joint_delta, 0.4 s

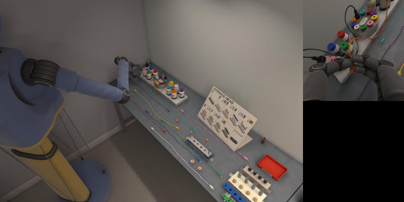R joints 30 33 -29 84 -42 -94 -109, 879 -492 134, 29 -63 -72, -91 6 -42, 0, tips 0 -13 161, 15 3 158, -15 12 161. Torso joints 926. Base. Camera -710 -1125 1402, 67 24 -70, 23 -97 -10

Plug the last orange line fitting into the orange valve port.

R609621244513511507526500t500524482i500488492m500478488 B500500500
